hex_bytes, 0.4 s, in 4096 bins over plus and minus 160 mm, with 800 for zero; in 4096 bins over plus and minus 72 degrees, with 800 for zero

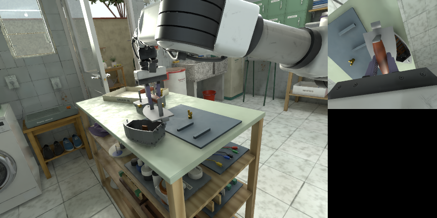R -60 198 635, 1 100 0, -90 1 -43, 25. Base. Camera 365, -4 35 93, 99 11 0

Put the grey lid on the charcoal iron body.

7159C28518017FB50EFFF800800800
